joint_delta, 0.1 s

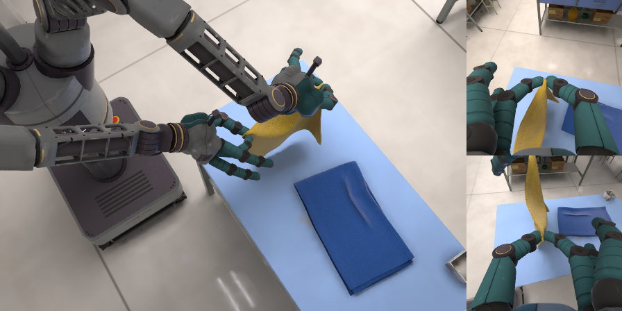R joints -14 62 28 105 3 -8 27, 586 475 1099, 18 78 -60, 98 -19 5, 0, tips 0 -18 233, 37 124 232, 0 10 235, -37 124 232. L joints -5 40 -41 94 122 -49 27, 598 753 1160, -17 73 -67, 98 21 -2, 0, tips 0 17 230, 37 -124 232, 0 -11 231, -37 -124 232. Torso joints 213. Camera 1093 176 2396, -34 17 -93, 54 84 -5

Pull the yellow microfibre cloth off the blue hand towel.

R484486485443500614495500t500530485i500500500m500457475 L501495489528466562500499t500478490i500499500m500531484r500500499 T501
